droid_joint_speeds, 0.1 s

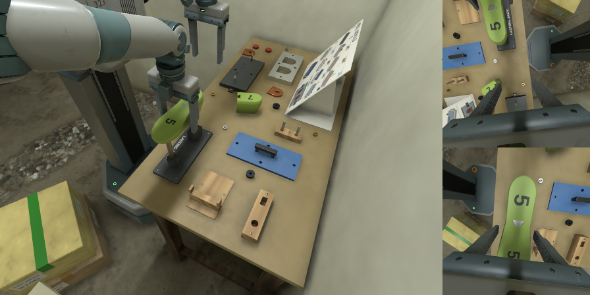R joints 117 34 -119 135 -83 66 4, 422 -146 963, 0 -1 -100, 100 1 0, 96. L joints 98 30 -79 137 -74 95 18, 384 100 1047, 0 0 -100, -100 -1 0, 84. Torso joints 690. Base. Camera 756 -548 1477, -27 57 -78, 89 46 3

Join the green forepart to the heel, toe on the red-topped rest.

[0.23, 0.09, 0.19, -0.05, 0.40, 0.17, -0.21, 0.25, 0.00, 0.00, 0.00, 0.00, 0.00, 0.00, 0.00, 0.35, 0.000, 0.000, 0.000, 0.00]
